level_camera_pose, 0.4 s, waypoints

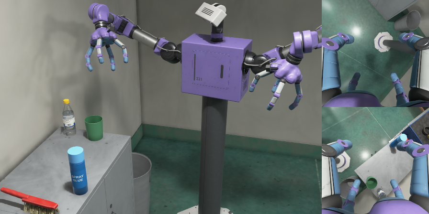R -271 617 1748, 17 82 -55, -97 24 6, 160, tips 0 -92 179, 87 0 179, 0 87 179, -87 0 179. L 469 683 1473, -29 95 13, -89 -32 33, 160, tips 0 93 179, 87 0 179, 0 -87 179, -87 0 179. Camera 1089, -1 44 90, 100 2 0
R432654687517582445403524506160t500500500i500500500m500500500r500500500 L617671618471595513411468533160t500500500i500500500m500500500r500500500

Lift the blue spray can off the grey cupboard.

R420659669527561425409541500129t500514500i480500500m500480500r520500500 L612683606445581520421442521137t500487500i489500500m500511500r512500500
